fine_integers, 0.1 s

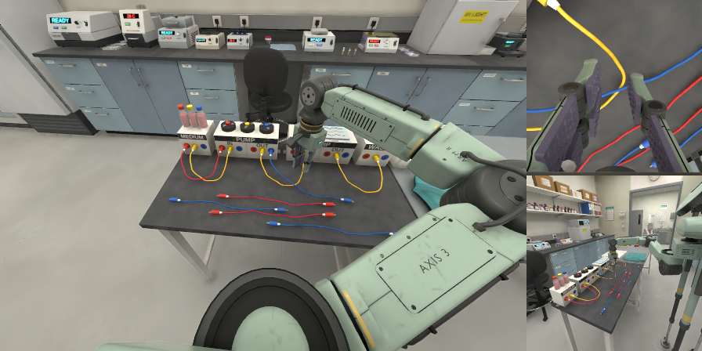R 690 -89 85, 0 0 -100, -75 -67 0, 24. Base. Head 5 47. Camera 235 7 509, 68 6 -73, 9 -100 0
68970,-8950,8500,-28666,12821,-58,2420,0,0,0,876,8228

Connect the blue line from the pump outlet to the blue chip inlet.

67249,-12213,8500,-27479,15293,60,2424,8,1,0,873,8227
